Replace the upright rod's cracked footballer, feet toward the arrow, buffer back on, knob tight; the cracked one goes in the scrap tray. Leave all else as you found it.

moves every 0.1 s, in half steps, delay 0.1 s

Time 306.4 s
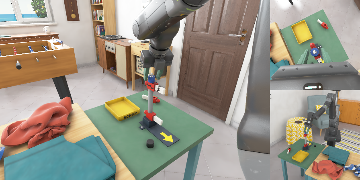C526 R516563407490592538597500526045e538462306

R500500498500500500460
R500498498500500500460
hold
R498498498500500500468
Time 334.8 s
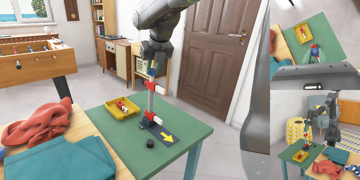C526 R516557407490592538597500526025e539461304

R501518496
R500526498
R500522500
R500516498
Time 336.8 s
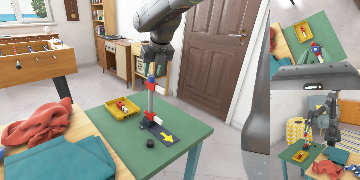C526 R516556404489592537596500529046e540460301

R458522414485438491500
R465560411482424487500
R480590417482416485500
R497610433485414483500
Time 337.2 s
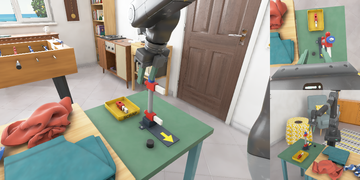C526 R508560387482596522576499565046e540459296

R511618447487414480503
R521622461492414478500
R527620472496416479500
R526612480499426482500
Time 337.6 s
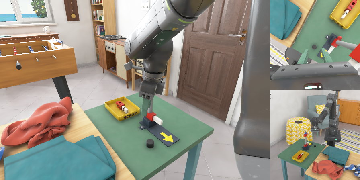C526 R510585376489599503521500598047e533464308

R520600487501442484500
R512574492502468490500
R505546495
R503520496
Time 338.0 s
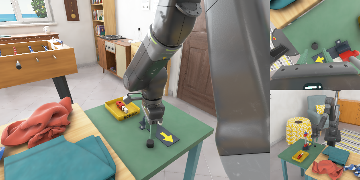C526 R514607373500600499478501598049e524472322

R502506498
R500500498
R500500498
hold
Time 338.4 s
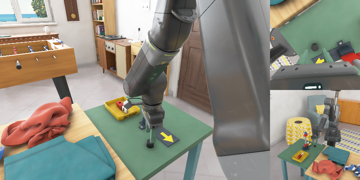C526 R514610373500600500478500598049e523473323

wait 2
R500516498500500500497
R500532498500500500496
R500536498
R500532498
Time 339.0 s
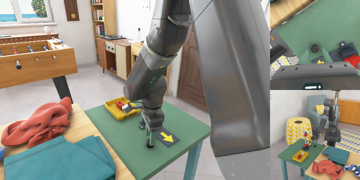C526 R514615373500600500478500598045e522475326

R500526498
R500520498
R500512498
hold
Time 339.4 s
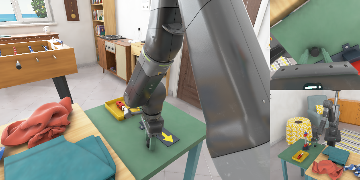C526 R514620373500600500478500598045e519479330

hold
R500498498500500500460
R500498498500500500460
R500498498502500500460
hold
R500500498500500500463
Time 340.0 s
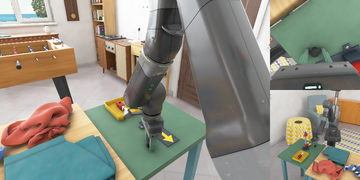C526 R514621373500600500478500598037e519479331

hold
hold
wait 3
R500472500
R502442502500496500500
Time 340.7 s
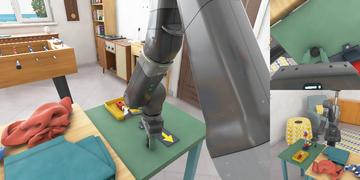C526 R514621373500600500478500598031e519479331

R503408507500476500500
R504386515500452500500
R502372523500434500500
R501370529500426500500
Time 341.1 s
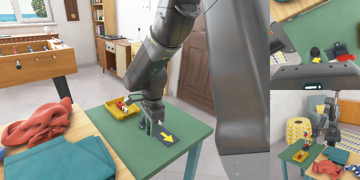C526 R515599375500600500455500589031e529468316

R502370533500424500500
R502370535500422500500
R503372543500422500500
R503378553500424498500
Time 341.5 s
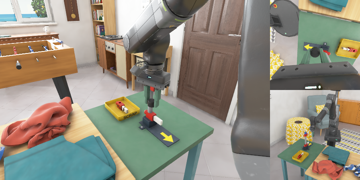C526 R515571383499600500414499550031e535463306

R505394568500426498500
R504412580500428500500
R505448578498442500500
R505482566500458500500
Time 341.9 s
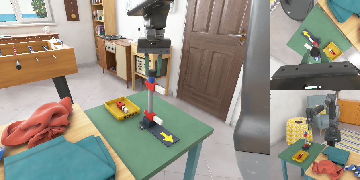C526 R516551396500600500400500504031e536464310

R501514541500476500500
R501530518
R501524504
hold
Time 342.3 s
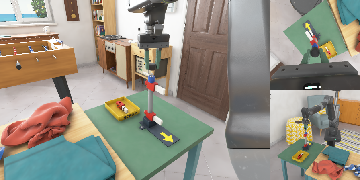C526 R516552406500600499401500484031e534468319

hold
hold
R500504498
R498510498502500500500
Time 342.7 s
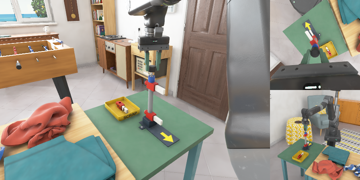C526 R516553406500600499401500484031e533468319

R498512498
R501510496
R501510496
R501510496
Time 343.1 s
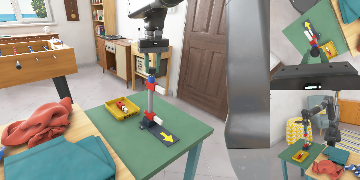C526 R516556406500600500401500484031e533469319

R500506498
hold
hold
R501498496500546500500
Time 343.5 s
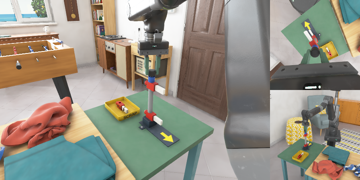C526 R516557406500600500401500484031e533469320

R501500496500594500500
R501500496500610500500
R501500496500610500500
R501500496500612500500
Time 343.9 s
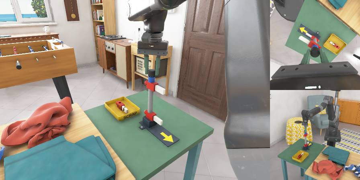C526 R516557406500600500407500537031e533469320

R501500496500612500500
R500498498500612500500
R500500498500612500500
R500500498500610500500
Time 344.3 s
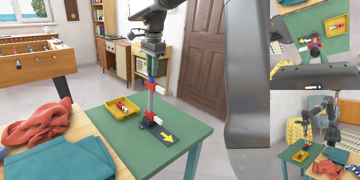C526 R516557406500600500466500594031e533469320

R500500498500610502500
R501500496500612502500
R501500496500612500500
R501500496500612500500
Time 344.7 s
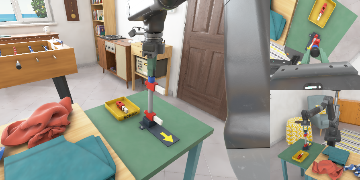C526 R516557407500600500546500589031e533469320

R503500496500612500500
R503500496500612500500
R503500496500612500500
R501500496500610500500
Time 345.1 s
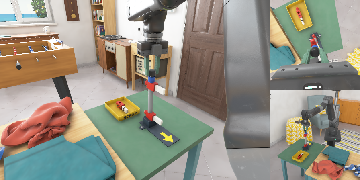C526 R516557407500600500597500525031e533469320

R501498496500610500500
R501500496500612500500
R501500496500612500500
R501500496500612500500
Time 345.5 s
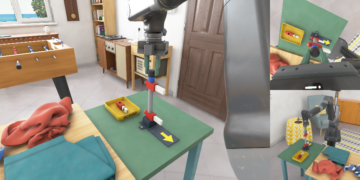C526 R516557407500600500583500445031e533469320

R501500496500612500500
R501500496500612500500
R501500496500610500500
R501500496500610500500
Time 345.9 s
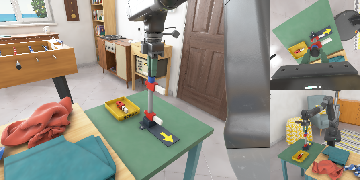C526 R516558407500600500515500401031e533469320

R501500496500612500510
R501500496500612500508
R501500496500604500500
R501500496500564500500
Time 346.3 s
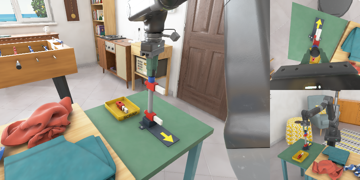C526 R516558406500600500437500422031e533469320

R500500498500514500500
R500498498500456500500
R500496498502412500500
R500496498502392500500
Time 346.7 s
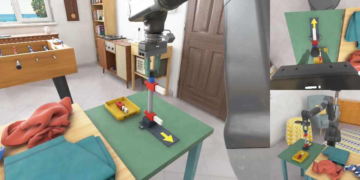C526 R516558406500600500427500432039e533469320

R501498496500388500500
R498498498500388500500
R498498498500390500500
R501498496500390500500
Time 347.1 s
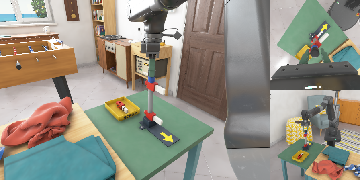C526 R516558406500600500500500400039e533469320

R501498496500388500500
R500498498500388500500
R500498498500390500500
R501498496500390500500
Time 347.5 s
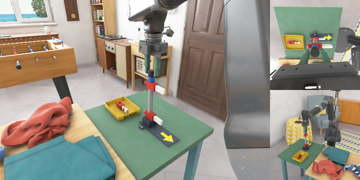C526 R516558406500600500574500433039e533469320

R501498496502388500500
R501498496502388500500
R500498498500390500500
R500498498500390500500
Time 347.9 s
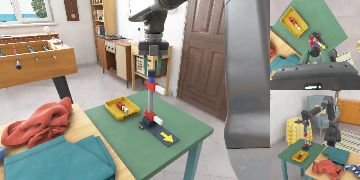C526 R516558406500600500600500509039e533469320

R500498498500388500500
R501498496500388500500
R501498496500390500500
R501498496502390500500
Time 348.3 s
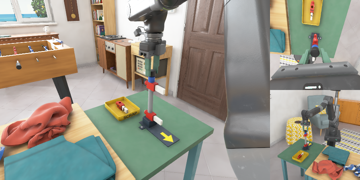C526 R516558406500600500560501580039e533469320

R500498498502388500500
R500498498500388498500
R500498498500390498500
R501498496500390500500
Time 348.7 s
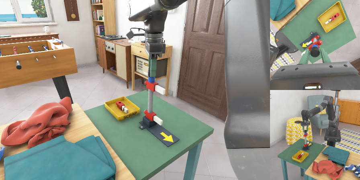C526 R516558407500600500481500598039e533469320

R501498496500388500500
R501498496502388500500
R500498498502390500461
R500498498500390500500
